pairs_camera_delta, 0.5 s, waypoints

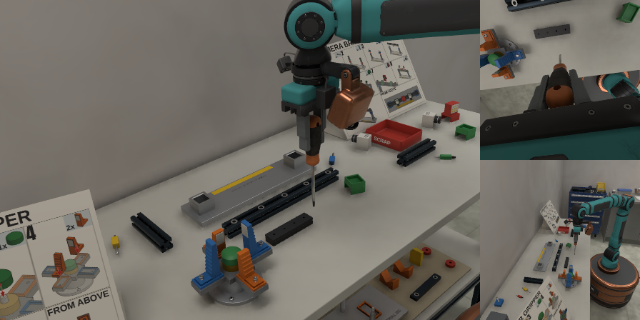R 139 -38 847, 9 88 47, 74 -38 55, 31. Camera 620, -9 -88 -47

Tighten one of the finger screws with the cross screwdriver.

position x=-111 y=+55 z=-54 rotation rx=-3.1 ry=-27.6 rz=-14.9 grip=-10
